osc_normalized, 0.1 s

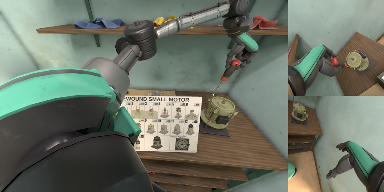R 259 -376 481, 0 0 -100, 99 14 0, 96, tips 15 -12 123, 21 106 124, 4 106 125, -13 107 122, -28 104 102. L 621 223 396, 8 12 -99, -66 75 4, 14, tips 15 -26 124, 16 -66 125, 7 -45 63, -10 -43 56, -22 -42 51. Base. Head 57 39. Camera 50 72 585, 42 65 -63, 84 -55 -1

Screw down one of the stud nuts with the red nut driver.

[0.000, 0.000, 0.000, 0.000, 0.000, 0.000, -1.00, 0.000, 0.000, 0.000, 0.000, 0.000, 0.000, 0.000, 0.000, 0.000, 0.000, 0.000, 0.000, 0.000, 0.000, 0.000, -0.002, 0.003, 0.000, -0.029, -0.045, 0.290, 1.00, 0.000, 0.000, 0.000, 0.000, 0.000, 0.000, 0.000, 0.000, 0.000, 0.000, 0.000, 0.000, 0.000, 0.000, 0.000, 0.000, 0.000, 0.000, 0.000, 0.000]
